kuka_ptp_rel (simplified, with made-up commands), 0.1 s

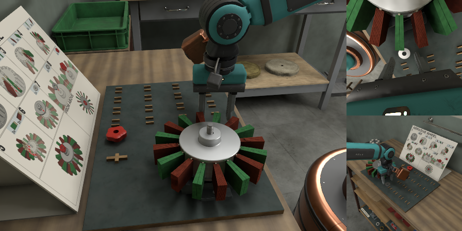R joints -7 3 108 0 69 98, 667 79 50, 0 0 -100, 100 -1 0, 52. Camera 755 647 441, 2 -82 -57, -100 -1 -1

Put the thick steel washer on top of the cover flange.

PTP_REL {A1 -0.04, A2 0.15, A3 0.45, A4 0.00, A5 -0.59, A6 0.04}
